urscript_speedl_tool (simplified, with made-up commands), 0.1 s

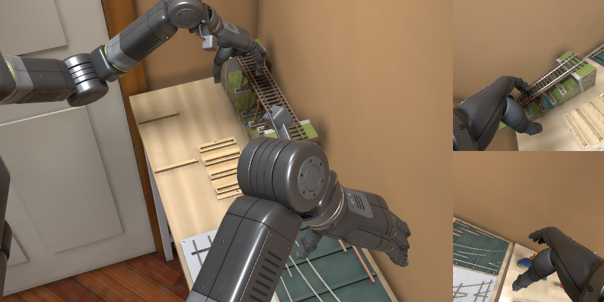R 153 603 352, 0 100 0, 99 0 15, 96, tips 15 -12 123, 21 106 124, 4 106 125, -13 107 122, -28 104 102. L 18 776 898, 1 100 1, -95 1 -31, 80, tips 15 1 124, 24 -94 126, 7 -94 126, -10 -40 64, -21 -39 59. Base. Camera 964, -1 76 65, 100 1 0

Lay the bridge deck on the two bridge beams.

right: speedl(in_tool([0.000, 0.000, 0.000, 0.00, 0.00, 0.00]), a=5)
right: rq_move(0)
right: set_thumb([0.000, 0.000, 0.000])
right: set_index([0.000, 0.000, 0.000])
right: set_middle([0.000, 0.000, 0.000])
right: set_ring([0.000, 0.000, 0.000])
right: set_little([0.000, 0.000, 0.000])
left: speedl(in_tool([-0.001, 0.153, -0.023, 0.00, 0.00, 0.00]), a=5)
left: rq_move(41)
left: set_thumb([0.000, 0.000, 0.000])
left: set_index([0.000, 0.000, 0.000])
left: set_middle([0.000, 0.000, 0.000])
left: set_ring([0.000, 0.000, 0.000])
left: set_little([0.000, 0.000, 0.000])
set_base([0.000, 0.000, 0.00])
